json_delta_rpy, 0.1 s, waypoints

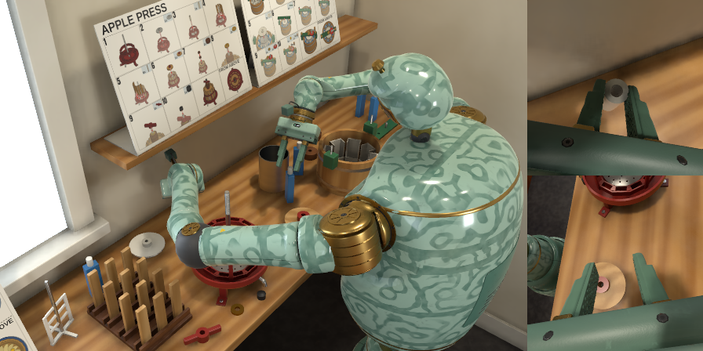R 442 -86 184, -17 64 -75, 96 27 1, 41. L 683 99 84, 58 -39 -71, -56 -83 -1, 23. Base. Camera -287 916 1057, 51 -63 -59, -77 -63 1

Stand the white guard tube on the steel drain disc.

{"right": {"position": {"x": -0.4, "y": 0.3, "z": 0.1}, "rotation": {"roll": 0.1, "pitch": 0.9, "yaw": 0.2}}, "left": {"position": {"x": -62.7, "y": 43.8, "z": 19.7}, "rotation": {"roll": 0.0, "pitch": 0.5, "yaw": 0.3}, "grip": 0.13}, "base": {"forward": 0.0, "left": 0.1, "turn_left": 0.0}}
